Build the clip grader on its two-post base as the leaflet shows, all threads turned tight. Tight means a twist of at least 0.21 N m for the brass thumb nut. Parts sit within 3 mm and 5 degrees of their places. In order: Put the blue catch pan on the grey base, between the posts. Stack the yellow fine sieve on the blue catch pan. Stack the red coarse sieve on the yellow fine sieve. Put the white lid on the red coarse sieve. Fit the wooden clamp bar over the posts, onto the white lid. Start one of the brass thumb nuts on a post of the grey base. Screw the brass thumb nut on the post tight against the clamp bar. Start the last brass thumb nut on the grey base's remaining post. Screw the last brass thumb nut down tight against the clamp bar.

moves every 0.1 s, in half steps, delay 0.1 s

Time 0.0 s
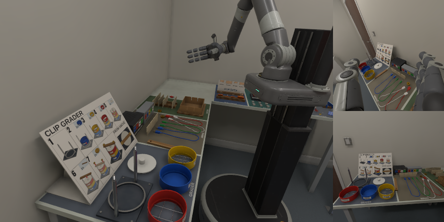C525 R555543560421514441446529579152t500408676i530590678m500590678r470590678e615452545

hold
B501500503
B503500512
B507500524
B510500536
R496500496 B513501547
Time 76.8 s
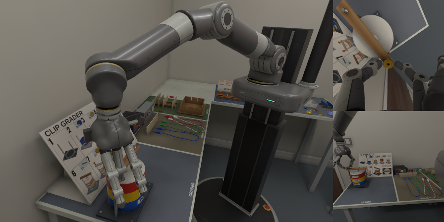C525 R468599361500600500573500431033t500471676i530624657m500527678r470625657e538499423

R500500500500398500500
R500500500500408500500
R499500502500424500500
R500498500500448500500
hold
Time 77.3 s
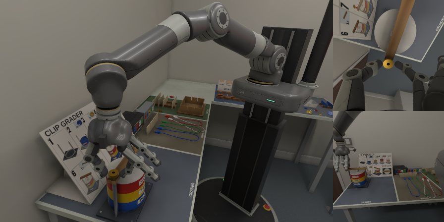C525 R468599361500600500600500509033t500471676i530624657m500527678r470625657e536499425

hold
Rm500499500
Rt500504500m500495500
R500500500500502500500
R500500500500506500500t500504500m500495500
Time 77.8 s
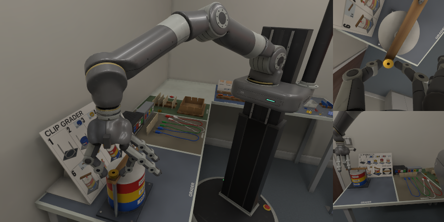C525 R468599361500600500599500512027t500473676i530624657m500524678r470625657e536499425

R502500501500512500500t500500501m500499500
R502500501500530500500t500503499i500498502m500494498r500498502
R500500500500552500500t500507498i500494505m500488496r500493506
R500500500500574500500t500510497i500493506m500486495
R500500500500592500500t500509497i500492506r500492506
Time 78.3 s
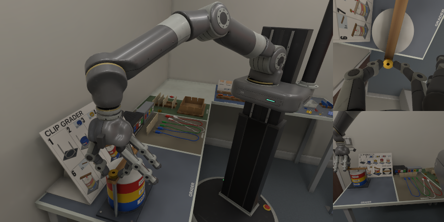C525 R468600361500600500593500464023t500474676i530619662m500521677r470619662e537499424

R500500500500600500500t500510497i500492506m500486496r500492506
R500498500500602500500i500492506r500492506
R500498500500602500500i500492505r500492505
R500500500500602500500i500492505r500492505
R500500500500602500500i500492505m500486495r500492505
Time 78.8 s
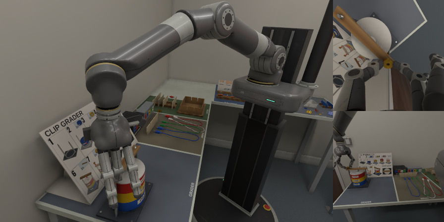C525 R468600361500600500530500405022t500475676i530608669m500521678r470608670e540498420

R500500500500600500500i500492505r500492505
R500500500500600500500i500492505r500493504
R502500501500602500500i500492504
R502500501501602498500
R502500501501602498500r500498501
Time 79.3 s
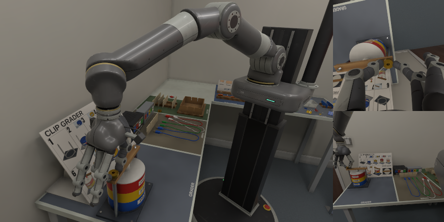C525 R467600361500600500437500422022t500475676i530597676m500521678r470599675e543498416

R502500501500602500500
R502500501500600500500
R502500501500600500500
R503500499500602500500
R503500499500602500500
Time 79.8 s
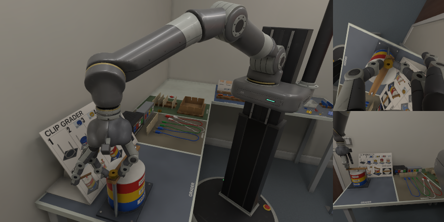C525 R467600361500600500400500509022t500475676i530596676m500521678r470598675e546498412

R503500499500602500500
R503500499500602500500
R503500499500600500500
R501500498500602500500
R501500498500604500500
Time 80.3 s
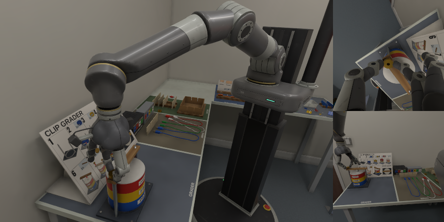C525 R468600361499600500453500588022t500475676i530596676m500521678r470598675e550500407

R501500498500606500500
R501500498500606500500
R500500500500606500500
R501500498500606500500
R501500498500602500500
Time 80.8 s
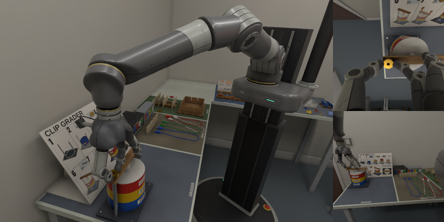C525 R468600361500600501552500585022t500475676i530596676m500521678r470598675e553504402

R501500498500588500500
R501500498500568500500
R500500500500536500500
R500500500500510500500
hold
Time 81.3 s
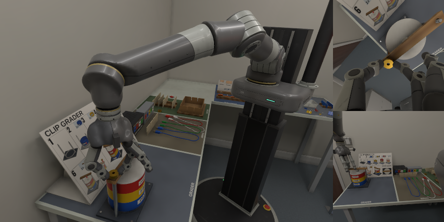C525 R468600361500600501588499548022t500475676i530596676m500521678r470598675e555506400

R500500500499500502500
hold
hold
Rt500506498i500499500m500489496r500499500
R501500498500496500500t500502499m500496499
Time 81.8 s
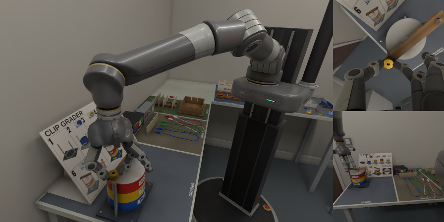C525 R468600361500600500587500549023t500475676i530595676m500521678r470597676e555505400

R501500498500486500500t500499500i500501500m500501500r500501500
R500500500500474500500t500498500i500501500m500502500r500501500
R500500500500454500500t500497500m500503500
R500500500500432500500t500497500m500503500
R499500502500414500500t500497500
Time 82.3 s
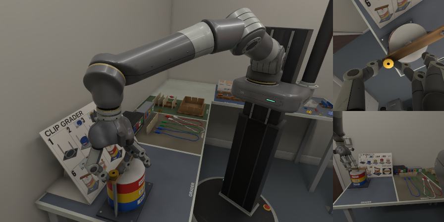C525 R468600361500600500564500577030t500472676i530596676m500525678r470598675e554504401

R499500502500402500500t500499500
R500498500500398500500i500509495m500502500r500509495
R500498500500398500500i500517490r500515491
R500500500500398500500i500520488m500501500r500519487
R499500502500398500500i500516489r500517488
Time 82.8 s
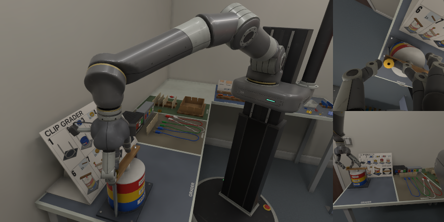C525 R468600361499600500463500593033t500471676i530614666m500527678r470614666e551500406

R500500500500398500500i500513490r500512491
R499500502500400500500r500507494
R500498500500400500500i500506495r500503497
R500498500500398500500r500502498
R500500500501398498500r500505496
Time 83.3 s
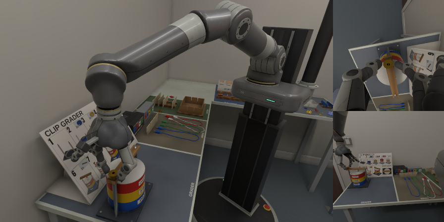C525 R468600361499600500404499529033t500471676i530624657m500527678r470620661e547498411

R500500500501400498500
R500500500498400499500r500503497
R502498501498398499500
R502500501500398500500
R500500500500398500500
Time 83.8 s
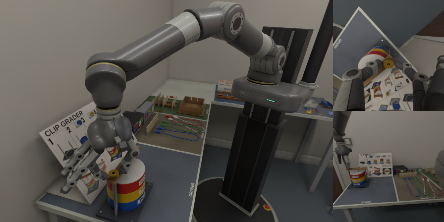C525 R468600361500600499423500436033t500471676i530624657m500527678r470624657e543498416

R500500500500400500500
R500500500500400500500
R499500502500398500500
R500500500500398500500
R500500500500400500500
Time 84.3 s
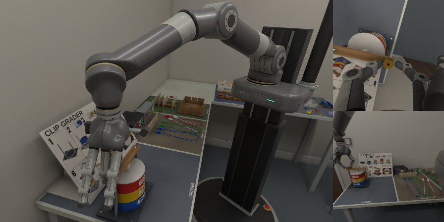C525 R468600361500600500512500401033t500471676i530624657m500527678r470625657e540498420

R503500499500398500500
R500500500500398500500
R500500500500398500500
R500500500500400500500
R500500500500400500500
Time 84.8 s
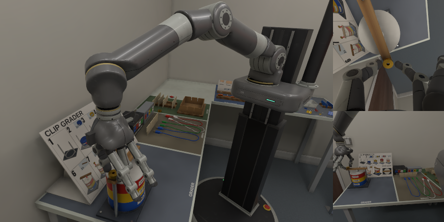C525 R468600361500600500589500455033t500471676i530624657m500527678r470625657e537499423

R500500500500408500500
R499500502500422500500
R500500500500448500500
R501500498500480500500
hold
